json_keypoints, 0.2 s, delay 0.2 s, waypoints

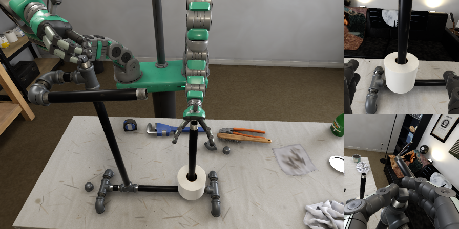R 779 -156 671, 62 71 -35, 78 -49 39, 7, tips 0 -13 144, 12 8 144, -12 14 147. L 696 126 223, 92 -13 -38, -14 -99 0, 126, tips 0 75 146, 12 -74 147, -12 -74 147. Camera 1261 42 925, -72 1 -70, 4 100 -4
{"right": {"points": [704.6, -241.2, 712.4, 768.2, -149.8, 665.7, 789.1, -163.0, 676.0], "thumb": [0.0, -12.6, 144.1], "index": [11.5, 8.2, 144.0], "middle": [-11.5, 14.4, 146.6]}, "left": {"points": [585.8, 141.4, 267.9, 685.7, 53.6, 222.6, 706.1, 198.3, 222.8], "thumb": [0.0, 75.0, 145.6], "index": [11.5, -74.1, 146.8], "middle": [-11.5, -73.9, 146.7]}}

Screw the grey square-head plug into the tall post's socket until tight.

{"right": {"points": [678.7, -206.4, 714.2, 772.7, -146.4, 668.8, 783.8, -161.2, 676.5], "thumb": [0.0, -0.1, 138.8], "index": [11.5, 0.6, 141.6], "middle": [-11.5, -1.4, 140.6]}, "left": {"points": [585.3, 141.8, 267.9, 685.1, 54.0, 222.5, 705.5, 198.7, 222.8], "thumb": [0.0, 74.9, 145.7], "index": [11.5, -73.5, 146.8], "middle": [-11.5, -73.5, 146.8]}}
